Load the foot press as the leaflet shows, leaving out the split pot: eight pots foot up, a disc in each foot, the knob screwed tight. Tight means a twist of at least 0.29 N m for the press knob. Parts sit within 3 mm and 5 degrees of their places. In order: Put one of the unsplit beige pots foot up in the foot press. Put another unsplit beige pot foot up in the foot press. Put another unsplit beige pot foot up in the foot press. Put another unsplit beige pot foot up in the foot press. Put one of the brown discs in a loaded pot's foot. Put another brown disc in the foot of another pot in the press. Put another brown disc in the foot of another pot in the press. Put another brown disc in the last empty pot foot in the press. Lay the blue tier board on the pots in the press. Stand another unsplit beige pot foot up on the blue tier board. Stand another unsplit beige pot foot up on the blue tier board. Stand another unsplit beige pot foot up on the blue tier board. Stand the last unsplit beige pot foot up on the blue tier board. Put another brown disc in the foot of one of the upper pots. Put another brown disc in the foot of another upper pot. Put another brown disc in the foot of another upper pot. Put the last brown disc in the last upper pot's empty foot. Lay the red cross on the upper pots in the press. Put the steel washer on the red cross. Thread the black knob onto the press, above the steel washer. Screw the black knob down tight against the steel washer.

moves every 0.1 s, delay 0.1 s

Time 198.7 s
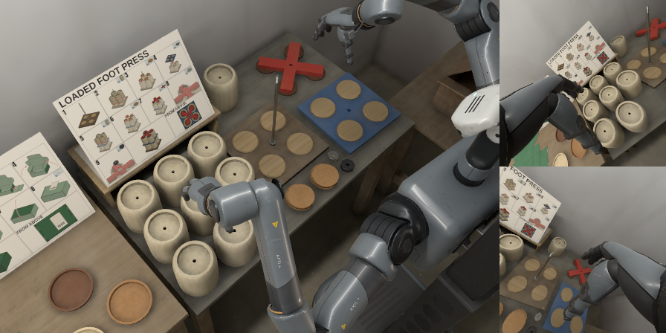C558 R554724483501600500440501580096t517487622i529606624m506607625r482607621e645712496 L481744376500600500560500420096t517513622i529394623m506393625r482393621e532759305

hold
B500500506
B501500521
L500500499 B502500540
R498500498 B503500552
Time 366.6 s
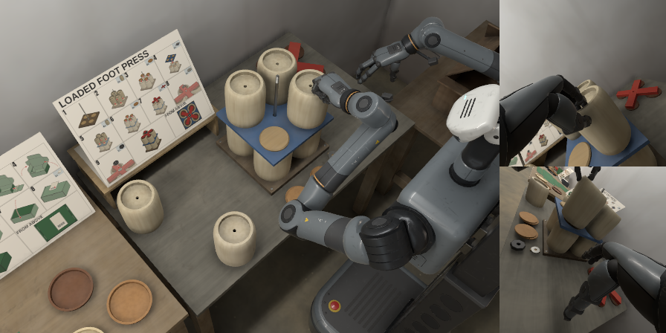C558 R605800527482598497403482487096t517487622i529607623m506607624r487540566e709766483 L553766480473589537552546428012t516470623i525441624m506441626r487458557e535796395

L499505500
L500505500501500500500
L500505499
hold
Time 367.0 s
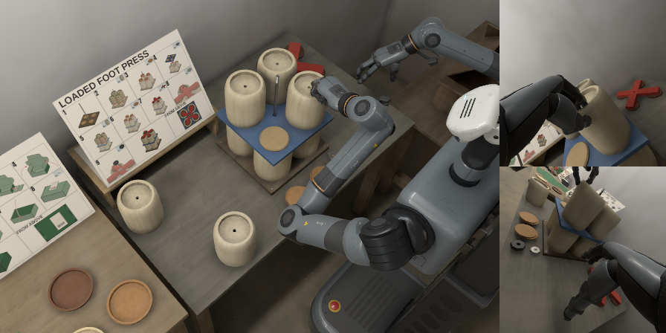C558 R605800527482598497403482487096t517487622i529607623m506607624r487540566e709766484 L552769480473588539552547429012t516470623i525441624m506441626r487458557e535798392

L500501499t502486496i499507497m500509496r500499499
L500501500t501495499i500502499m500503499r500500499
Lt500501500i500499500m500499500r500501500
Lt500502500i500499500m500499500r500501501
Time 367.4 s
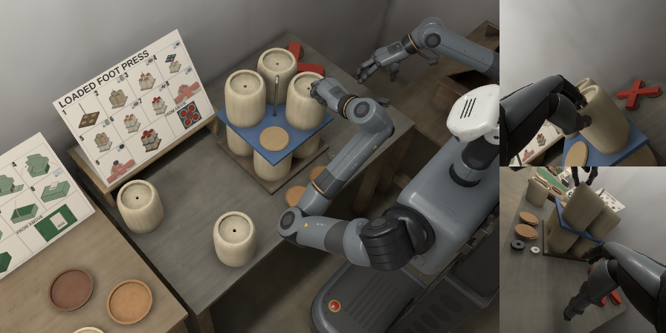C558 R605800527482598497403482487096t517487622i529607623m506607624r487540566e709766484 L552770480473588539552547429014t517470623i525440624m506440626r486458556e535798391

Lt500502500i500499500m500499499
Lt500503500i500498500m500498499
Lt500504500i500497500m500497500
Li500497500m500497500
Lt500501500i500497500m500497500r500500502
Lt500498500m500497499r500501505
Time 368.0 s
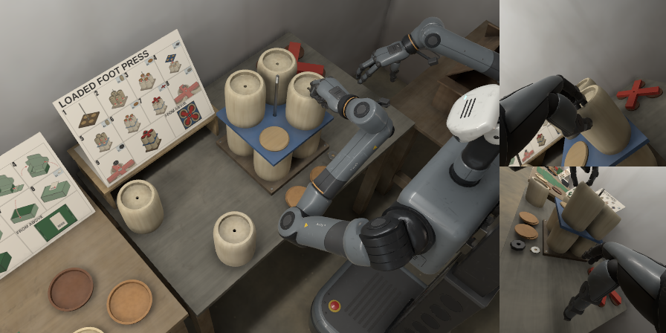C558 R605800527482598497403482487096t517487622i529607623m506607624r487540566e709766483 L552770480473588539552547429023t516475623i525436625m506436626r487458557e534799391

Lm500498499r500501505
Lm500500499r500501506
hold
L500498500r500500503
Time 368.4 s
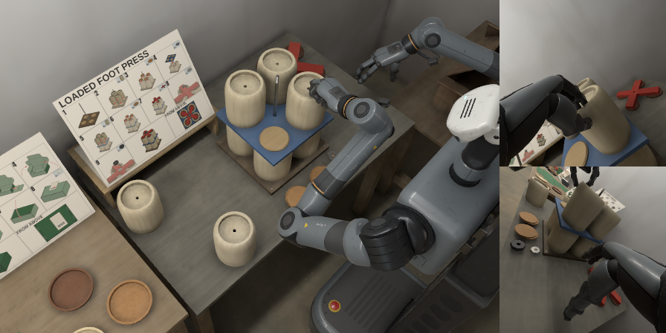C558 R605800527482598497403482487096t517487622i529607623m506607624r487540566e709766483 L552770480473588539552548429023t517473623i525434625m506433625r487460563e534799391

L500492500
L500484500r500500501
L498477499
L495474499t500503500i500496500m500497500
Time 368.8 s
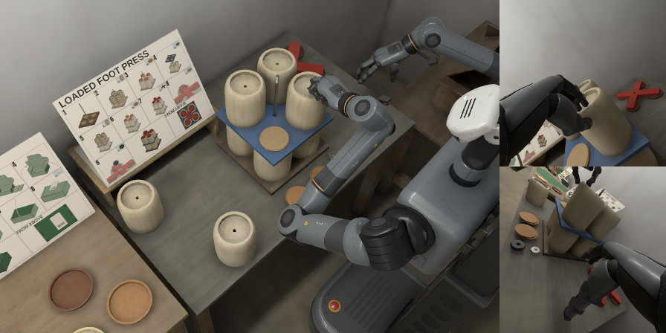C558 R605800527482598497403482487096t517487622i529607623m506607624r487540566e709766483 L552767480473588539552548429023t517473623i525434625m506434624r487460566e535797393

L487474497
L478477494m500497500
L467484489
L458492485e484502479
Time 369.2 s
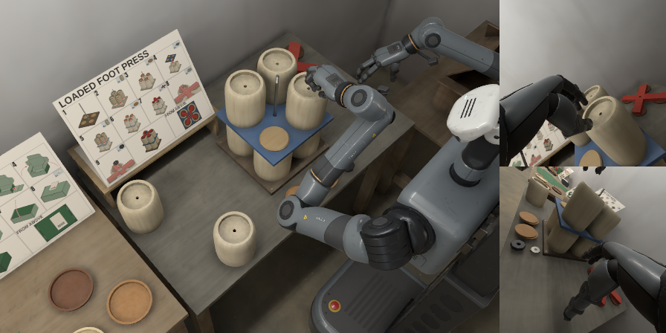C558 R605800527482598497403482487096t517487622i529607623m506607624r487540566e709766483 L547756479473588539552547429028t516476623i526431625m506431624r487460566e533793397

L453502482
L452508481
L452513481500500500500
L453516481
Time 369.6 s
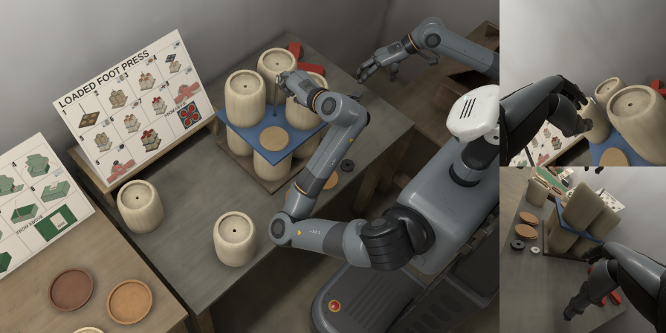C558 R605800527482598497403482487096t517487622i529607623m506607624r487540566e709766483 L528756472474588539552547429029t516476623i526430625m506430624r487460566e528796386

L454518480
L454518480
L454518479
L455519479
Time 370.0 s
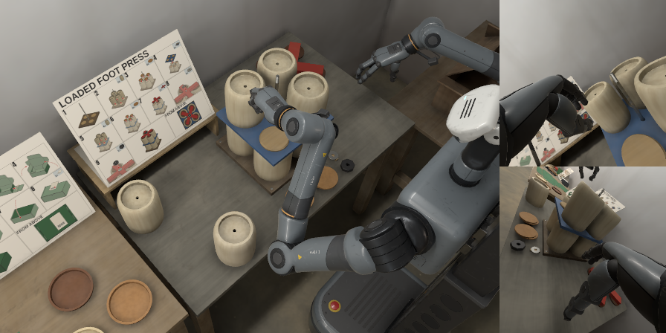C558 R605800527482598497403482487096t517487622i529607623m506607624r487540566e709766483 L508763463474588539552547429029t516476623i526430625m506430624r487460566e528802370

L456520478
L456520477500501500500
L457521476500502500500
L457521475500502500500
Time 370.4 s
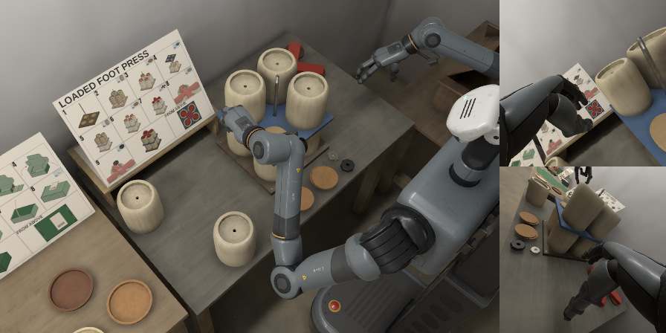C558 R605800527482598497403482487096t517487622i529607623m506607624r487540566e709766483 L488772453474588539551547428029t516476623i526430625m506430624r487460566e530805356

L458521474499502500500
L459521474499502500500
L459522473500503501500
L459522473500503501500
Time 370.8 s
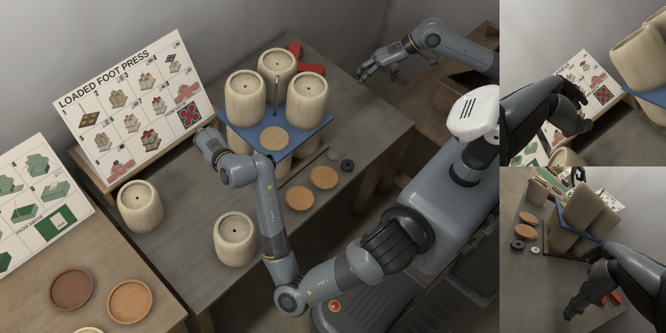C558 R605800527482598497403482487096t517487622i529607623m506607624r487540566e709766483 L470781442476589539549546426029t516476623i526430625m506430624r487460566e531805346

L459522472499502500500
L459522473499502500500
L459521473500503500500
L459521473500503500500
